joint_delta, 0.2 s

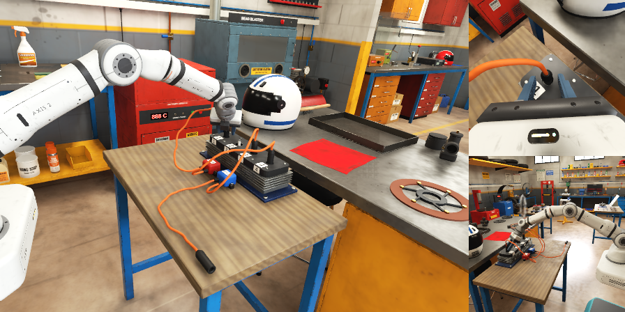R joints -18 57 57 41 43 -69, 805 344 122, 31 57 -76, 88 -48 -1, 44. Torso joints 453. Base. Camera 338 -698 530, 40 82 -41, 91 -41 8

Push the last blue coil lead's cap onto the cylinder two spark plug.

R509465533480512502507 B500500500
